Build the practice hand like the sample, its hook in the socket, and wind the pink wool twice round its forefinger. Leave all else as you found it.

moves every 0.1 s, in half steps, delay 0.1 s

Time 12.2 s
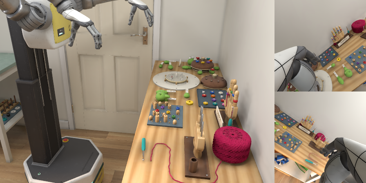C526 R444577515500600500597500478104t509490633i525612635m507613635r489613631e338500502 L502577623500600500402500522104t509510633i525388635m506387635r489387631e487543717

L499496503
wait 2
Rr500499500
Rr499481501
Rr499449488
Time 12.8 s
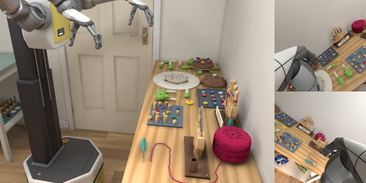C526 R444576515500600500597500478104t509490633i525612635m507613635r489612631e338500502 L502576623500600500402500522104t509510633i525388635m506387635r489387631e487543717

Ri501500500r500435456
Rr501455447
Rr502484460
Rr501498484
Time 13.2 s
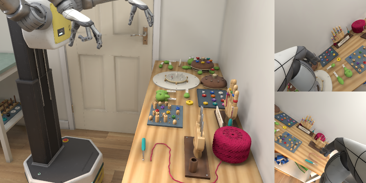C526 R444576515500600500597500478104t509490633i526612635m507613635r488543584e338500502 L502576623500600500402500522104t509510633i525388635m506387635r489387631e487543717

Rr501499493
Rt500503501i500498501m500499500r500501495
R497496503t501507501i500495501m500495500
R497494503t501509500i500491500m500492500r500501498
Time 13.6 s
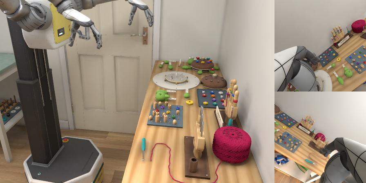C526 R444576515500600500597500478104t509491634i526611635m507612635r489543572e338500502 L502576623500600500402500522104t509510633i525388635m506387635r489387631e487543717

Rt502510500i500492499m500490500
Rt502509500m500490500
Rt502510500i500495499m500489500
Rt502510500i500493500m500489500
